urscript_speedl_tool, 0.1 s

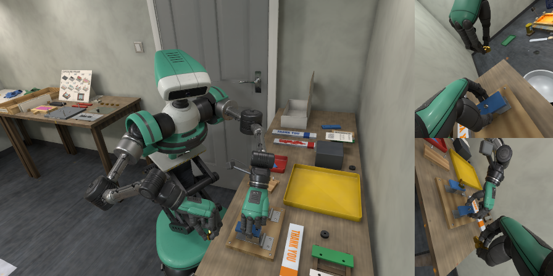R -49 577 501, 18 94 -29, 98 -13 16, 6, tips 15 31 124, 22 56 126, 6 49 124, -10 43 56, -22 42 51. L 74 643 573, 0 100 0, 39 0 92, 30, tips 15 -23 124, 24 -68 126, 7 -68 125, -10 -42 56, -22 -41 51. Base. Camera 711, -5 47 88, 100 10 0

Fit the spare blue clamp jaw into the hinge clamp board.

speedl(in_tool([0.000, 0.000, 0.000, 0.00, 0.00, 0.00]), a=5) # right
rq_move(255) # right
set_thumb([0.000, 0.000, 0.000]) # right
set_index([0.000, 0.000, 0.000]) # right
set_middle([0.000, 0.000, 0.000]) # right
set_ring([0.000, 0.000, 0.000]) # right
set_little([0.000, 0.000, 0.000]) # right
speedl(in_tool([0.001, 0.002, 0.011, 0.00, 0.00, 0.00]), a=5) # left
rq_move(215) # left
set_thumb([0.000, 0.000, 0.000]) # left
set_index([0.000, 0.000, 0.000]) # left
set_middle([0.000, 0.000, 0.000]) # left
set_ring([0.004, -0.011, -0.006]) # left
set_little([0.000, 0.000, 0.000]) # left
set_base([0.000, 0.000, 0.00])
